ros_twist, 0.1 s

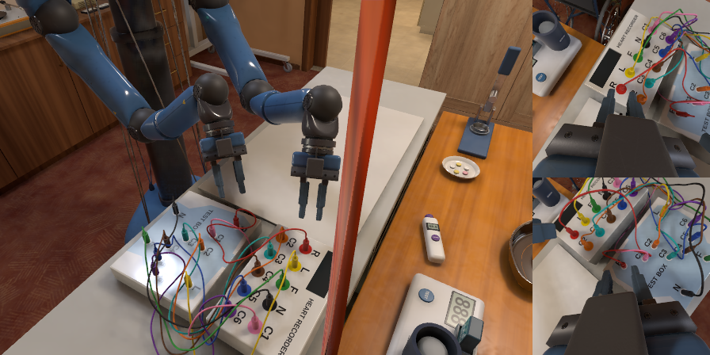R 658 62 131, 60 -7 -80, -13 -99 -1, 36. L 796 187 136, 49 -33 -80, -59 -81 -2, 24. Base. Camera 1224 -95 677, -69 29 -66, 40 92 -1

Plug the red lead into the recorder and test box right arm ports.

right_twist: {linear: {x: -0.004, y: 0.006, z: 0.247}, angular: {x: 0.08, y: -0.63, z: 0.24}}
right_gripper: {position: 0.042}
left_twist: {linear: {x: -0.009, y: 0.003, z: 0.225}, angular: {x: 0.07, y: -0.62, z: 0.21}}
left_gripper: {position: 0.040}
cmd_vel: {linear: {x: 0.000, y: 0.000}, angular: {z: 0.00}}
